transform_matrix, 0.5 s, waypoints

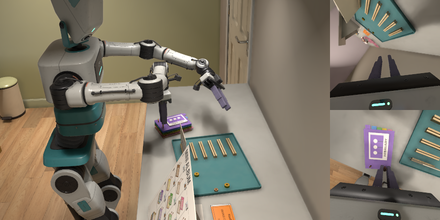R 399 26 903, 0 1 -100, 27 -96 -1, 13. L 674 -31 987, 27 -88 -38, 61 46 -64, 22. Base. Camera 387 -1418 1761, 1 87 -49, 100 -5 -6
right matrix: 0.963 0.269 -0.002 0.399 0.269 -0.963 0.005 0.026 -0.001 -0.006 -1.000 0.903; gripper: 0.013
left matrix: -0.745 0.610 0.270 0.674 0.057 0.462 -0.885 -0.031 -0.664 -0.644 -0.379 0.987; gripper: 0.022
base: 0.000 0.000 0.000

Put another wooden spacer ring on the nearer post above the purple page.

right matrix: 0.963 0.270 -0.003 0.397 0.270 -0.963 0.004 0.025 -0.002 -0.005 -1.000 0.890; gripper: 0.001
left matrix: -0.745 0.610 0.270 0.674 0.057 0.462 -0.885 -0.030 -0.664 -0.644 -0.379 0.987
